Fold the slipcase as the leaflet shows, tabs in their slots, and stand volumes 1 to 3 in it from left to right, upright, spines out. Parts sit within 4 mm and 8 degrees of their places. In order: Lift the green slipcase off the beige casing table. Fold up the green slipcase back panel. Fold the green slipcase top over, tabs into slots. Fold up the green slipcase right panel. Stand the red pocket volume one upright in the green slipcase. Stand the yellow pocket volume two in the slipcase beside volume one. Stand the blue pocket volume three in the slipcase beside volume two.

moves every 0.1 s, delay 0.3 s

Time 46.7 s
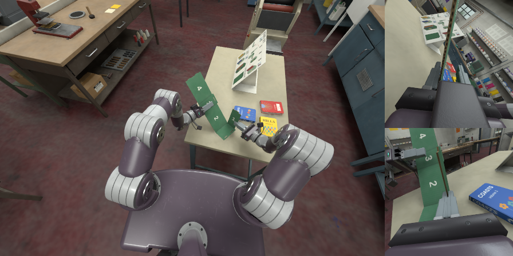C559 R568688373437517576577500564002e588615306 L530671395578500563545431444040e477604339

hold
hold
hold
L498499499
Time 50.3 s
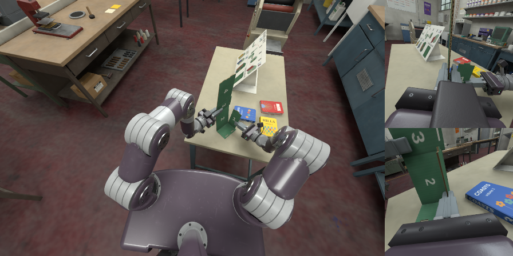C559 R569691374438516576577500563002e589619306 L543664377578500563562509422011e491596329

L506502488518500515500
L505503490519500515500
L503504492519500515500
L502505493519500515500
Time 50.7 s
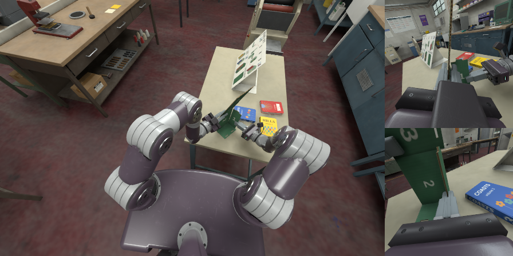C559 R569691375438517576578500563002e589619307 L548663370578500563556545431011e496595325

L502504495518500515500
L501503497517500514500
L500502498510500508500
R499500500
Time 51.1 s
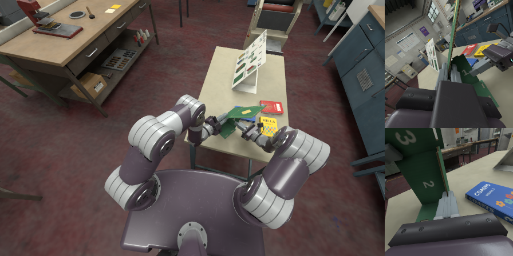C559 R570691374438516576577500563002e589620307 L550665367578500563544571445010e499597323

hold
R499499499500500500500 L499499499500500500500
hold
hold
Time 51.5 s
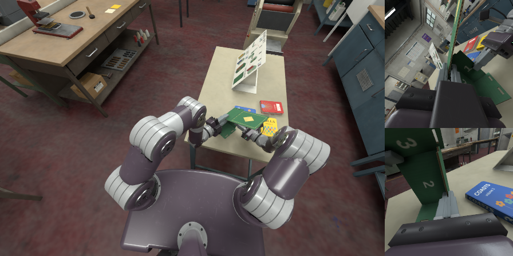C559 R570691375438516576577500563002e589620307 L551666366578500563532586461010e499598322

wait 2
R499500500500501499500 L499500499503500502500
R498500500500501498500 L499501499506500505500
L500502498508500506500
L500502498507500505500
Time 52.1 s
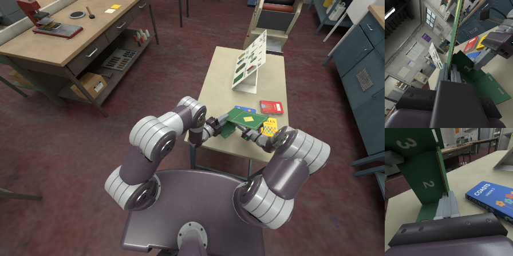C559 R570691374438516576577500563002e589620306 L551666366578500563531587461010e499598322

R499500500 L500501499504500503500
L499500499
hold
hold
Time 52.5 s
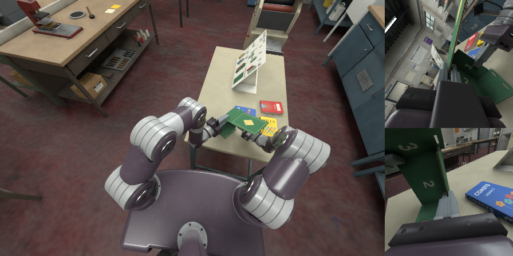C559 R569691374438517577578499563002e589619307 L551667366578500563525592470010e500599322

L499499499500500500490
hold
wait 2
L499501499503500502500
L500502498507500506500
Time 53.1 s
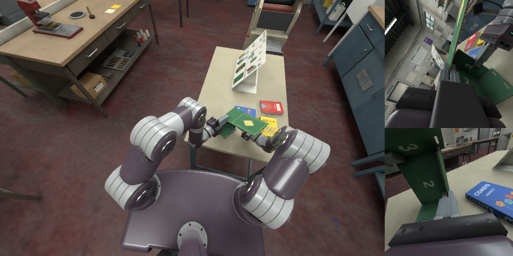C559 R569691375438517577578499563002e589619307 L551667366578500563524593471006e500599322

L500503498509500508500
L500503498510500508500
L500503499507500506500
L500502499503500503500
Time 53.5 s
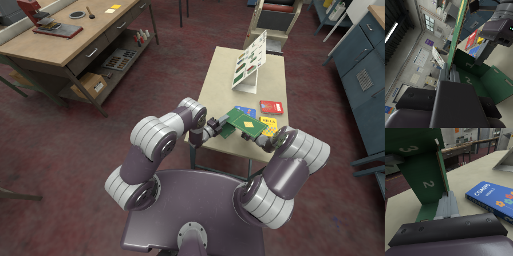C559 R569691375438517577578499563002e589619307 L551667366578500563518596477006e500599322

hold
hold
L499501499501500501500
L499502499504500503500
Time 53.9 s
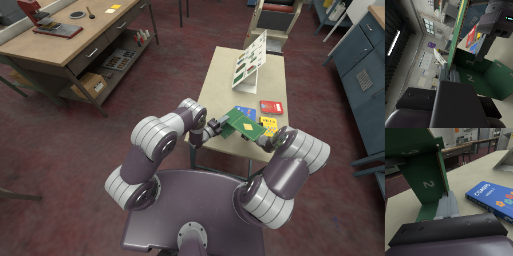C559 R570691375438517577578499563002e589619307 L552668366578500563511598486006e500600322

L500502499504500503500
hold
hold
hold
R499500500500501499520
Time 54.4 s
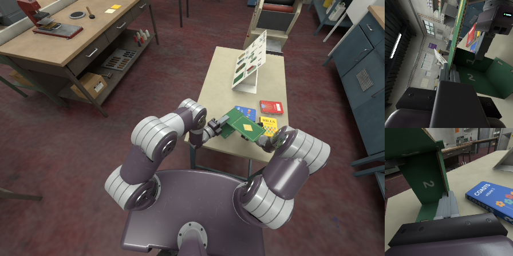C559 R569691375438517577578499563002e589619307 L552668366578500563508599491006e500600322

hold
L499501499
hold
R502498495499500500500
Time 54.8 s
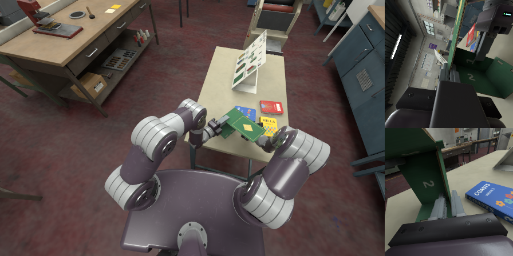C559 R570692375438517577578499563022e589619307 L552668366578500563508599491006e500600322

R507496487499500501500
R514494477498501502500
R520492468497501502500
R525489461497501503500
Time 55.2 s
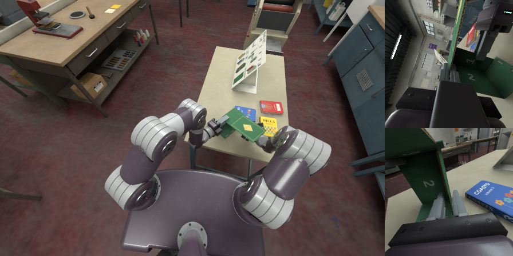C559 R570691373438518577578500563022e589619306 L552668366578500563508599491006e500600322

R528489455496501504500
R530488453495501504500
R530488453495500504500
R527482455494500504500 L499502499
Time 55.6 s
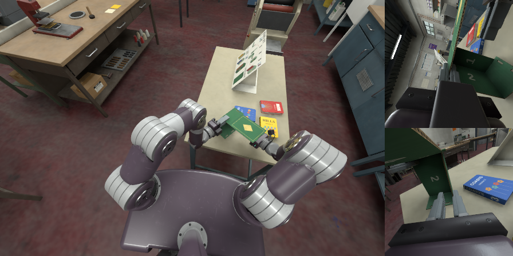C559 R580688358439519577579506561022e596614298 L552668366578499563508599491006e500600322

R522472460491501503500
R515461469488502501500
R506452480485502500500
R497450490483502500500
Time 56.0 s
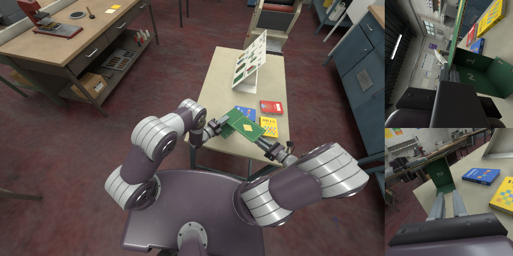C559 R593681338440522577580516558022e605607284 L551668366578499563508599491006e500601322

R489453499482503499500
R481464509482503497500
R473481519482503495500
R471505522486502496500
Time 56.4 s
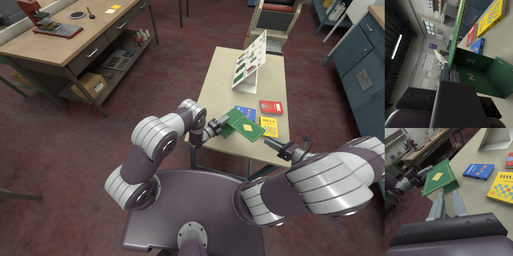C559 R595662331444540572583528549022e600581277 L552668366578499563508599491006e500601323

R476531518
R484547513500500502500
R490553510504500504500 L500501499
R489552512507501505500
